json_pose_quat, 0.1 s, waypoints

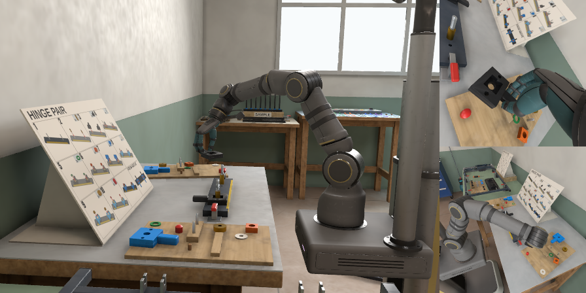R 476 -205 82, 1 0 -100, 79 61 0, 13, tips 13 27 104, 20 52 105, 6 52 105. Base. Camera 336 1143 327, 7 -98 -17, -100 -7 2
{"arm": {"position": [0.476, -0.205, 0.082], "rotation": [0.003, 0.440, 0.898, -0.001], "gripper": 0.013, "thumb": [0.013, 0.027, 0.104], "index": [0.020, 0.052, 0.105], "middle": [0.006, 0.052, 0.105]}, "base": [0.000, 0.000, 0.000]}

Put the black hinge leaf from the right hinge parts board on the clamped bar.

{"arm": {"position": [0.457, -0.088, 0.102], "rotation": [-0.001, 0.158, 0.987, -0.001], "gripper": 0.001, "thumb": [0.015, 0.046, 0.097], "index": [0.019, 0.042, 0.102], "middle": [0.005, 0.043, 0.101]}}
